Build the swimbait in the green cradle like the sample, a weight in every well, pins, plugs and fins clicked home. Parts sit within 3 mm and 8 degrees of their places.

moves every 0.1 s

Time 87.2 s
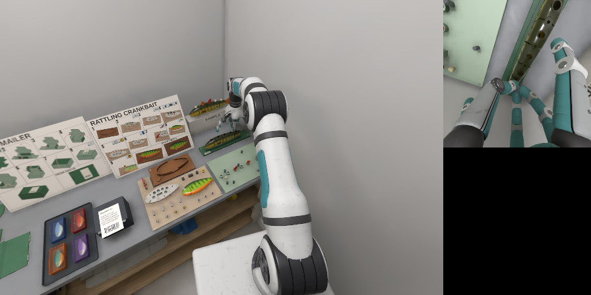C549 R518680442500600501502499600004t500490646i589471645m506508646r493508646l407469644e528578348

R501502498
R501502499
R501503499r510486490
R501503499
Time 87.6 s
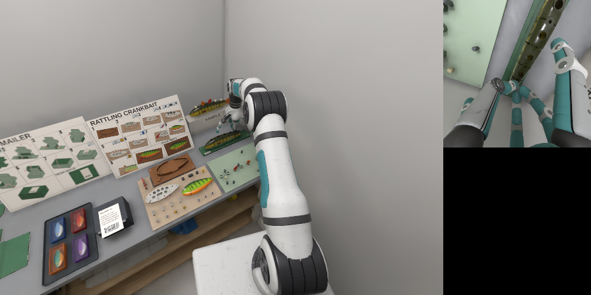C549 R518681442500600501502499600004t500490646i589471645m506508646r493508646l407469644e528579348

R501502499
hold
hold
hold
R500501499t500529476i501500499m485478481r516479481l500500499
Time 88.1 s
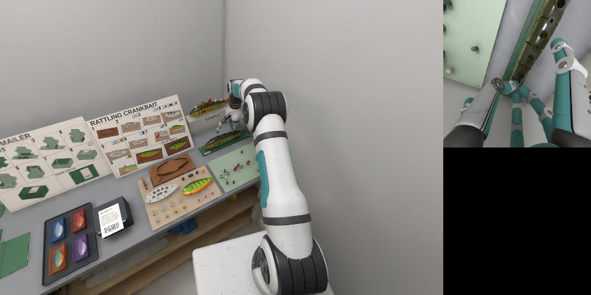C549 R518682442500600501502499600004t500490646i589471645m506508646r493508646l407469644e528579348

R500504499t500536467m481473473r520473473
R500506499t500536466m481472472r520473472l501501500
R501505499i499500500l503501501
R501504499t500535467r519472471l503501502
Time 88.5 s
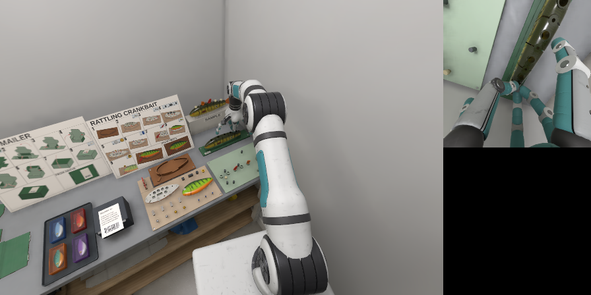C549 R518684442500600501502499600003t500492645i590471644m506508646r495509646l408470644e528580349

R501504499t500528477m484477480r515477480l502501501
R500503499t500510494i501500500m494492495r505491495l499500500
Rt500499500m501500500r499500500l498499499
hold
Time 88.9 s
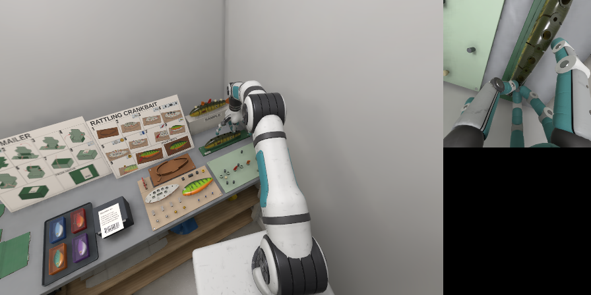C549 R518685442500600501502499600006t500490646i590471645m507509647r494509647l409470644e528581349

Rt500500499m500500499r500501499
Rt500500499m500501499
Rt500498499m501502499r499502499
R501499499m501502500r499502500
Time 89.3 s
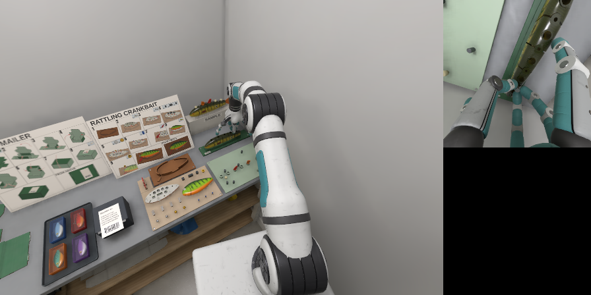C549 R518686442500600501502499600010t500488645i590471645m508511646r492511646l408470644e528581349

R501498499m501502500r499502500
R501495499i507497496l493498496
R501492499t500499502i523492484m500500501r500499501l479493485
R501490499t500502502m498497501r502497501
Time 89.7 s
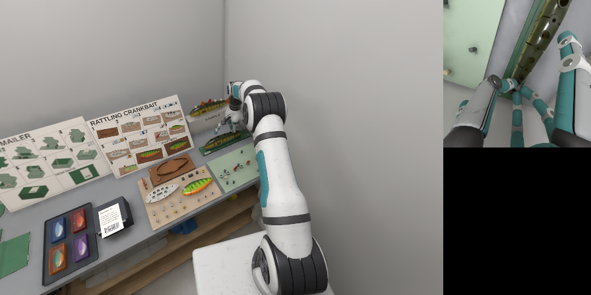C549 R518684442500600501502499600013t500486646i604466636m509512647r492512647l395466636e528580349

R500490498t500503501r502496500l487496490
R500493498t500505500m497496500r503495500
Rt500506500m496495500r503495500
R501501499t500505500m496495500r504495501
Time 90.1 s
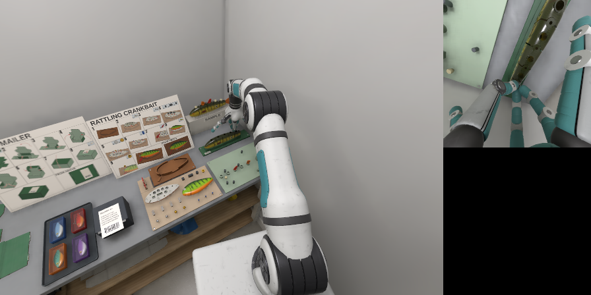C549 R517682442500600501502499600003t500492647i613463629m507508648r493507648l387463629e528579348

R501504499t500505499m495494501r505495501
R501510499t500511494i498501502m492491493r509490493l501501501
R501515499t500514492i495502504m490489490r511488491l503501503
R500520499t500508495i494502505m493495493r507494494l506502505
